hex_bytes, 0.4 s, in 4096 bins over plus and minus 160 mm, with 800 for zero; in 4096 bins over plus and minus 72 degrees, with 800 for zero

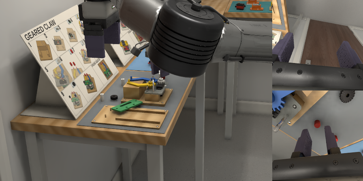R 62 550 1495, 0 100 0, -69 0 72, 31. L -84 290 973, 0 100 0, -28 0 -96, 94. Camera 605, -2 38 92, 100 4 0

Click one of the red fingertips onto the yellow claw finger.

81E7FE992800800800AC0800801800800800800000
